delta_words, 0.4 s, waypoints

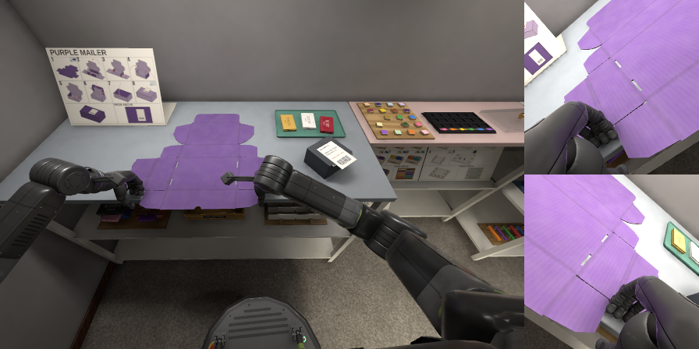R -1 540 346, -4 99 -13, -5 13 99, 35, tips 15 21 124, 20 71 125, 4 72 126, -12 73 122, -27 75 109. L -401 540 340, 5 99 -14, -3 -14 -99, 35, tips 15 -21 124, 20 -70 125, 4 -72 125, -12 -73 122, -28 -75 109. Base. Head -5 47. Camera 1339, 1 78 63, 100 -1 0

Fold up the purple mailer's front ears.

R left 7 up 20 near 2 tipnear 1 cw 1 tipleft 10 close 1t500500500i503501501m500500499r500500500l500500500 L right 8 up 20 tipnear 1 ccw 1 tipright 10 open 1t500500500i503498501m499501500r500500500l500500500 B500500500
